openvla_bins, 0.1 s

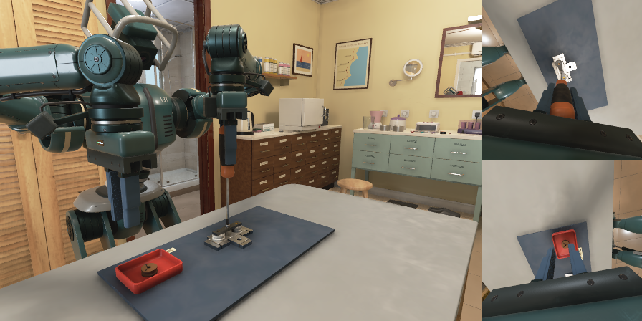R -166 78 411, 0 98 20, -75 -13 65, 26. L -24 -8 557, 0 98 18, 26 17 -95, 29. Base. Camera 279, 0 -98 -19

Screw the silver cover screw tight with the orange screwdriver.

128 128 128 128 128 128 61 128 128 127 128 173 137 0 128 128 128
